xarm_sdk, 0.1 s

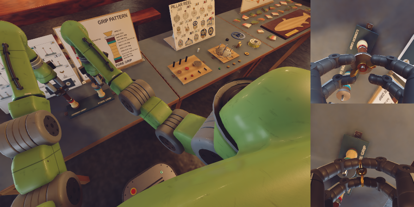R 616 -24 948, 0 0 -100, -94 -34 0, 0, tips 18 -10 130, 18 6 130, -18 8 131, -18 -8 131. L 644 153 977, 0 1 -100, 93 37 1, 22, tips 18 20 131, 18 -18 130, -18 -17 130, -18 19 131. Base. Camera 94 -35 1454, 46 -27 -85, -51 -86 0
right.set_servo_cartesian([616.4, -23.8, 948.2, 180.0, 0.0, -69.9])
right.set_gripper_position(0)
right.move_thumb(18.4, -9.7, 130.0)
right.move_index(18.4, 5.8, 130.4)
right.move_middle(-18.4, 7.5, 130.7)
right.move_ring(-18.4, -7.7, 131.0)
left.set_servo_cartesian([643.5, 152.9, 976.9, 179.7, -0.2, 111.8])
left.set_gripper_position(149)
left.move_thumb(17.9, 19.7, 130.5)
left.move_index(18.4, -18.4, 130.3)
left.move_middle(-18.4, -17.3, 129.6)
left.move_ring(-18.4, 18.7, 130.6)
base.move(0.0, 0.0, 0.0)

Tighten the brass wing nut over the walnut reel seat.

right.set_servo_cartesian([633.8, -6.8, 954.2, 180.2, -0.4, -54.4])
right.move_thumb(18.4, -4.6, 126.4)
right.move_index(18.4, -4.2, 124.0)
right.move_middle(-18.4, -2.9, 124.4)
right.move_ring(-18.4, 3.4, 124.9)
left.set_servo_cartesian([643.8, 153.1, 995.8, 179.8, -0.2, 118.3])
left.set_gripper_position(377)
left.move_thumb(18.0, 42.7, 129.5)
left.move_index(18.4, -31.0, 130.3)
left.move_middle(-18.4, -43.3, 128.6)
left.move_ring(-18.4, 31.3, 130.5)
base.move(-0.1, 0.0, 0.0)
